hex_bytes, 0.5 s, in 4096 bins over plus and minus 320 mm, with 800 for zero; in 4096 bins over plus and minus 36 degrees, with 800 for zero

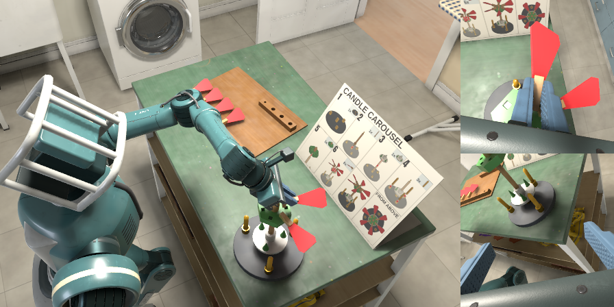R 13 965 296, 37 50 78, 76 31 -57, 110. L 148 898 596, 63 77 8, 10 2 -99, 11. Base. Camera 1180, 0 77 64, 100 0 0

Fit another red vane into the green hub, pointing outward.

8008008008008008000007E37DF87A81F7E5818FFF800800800
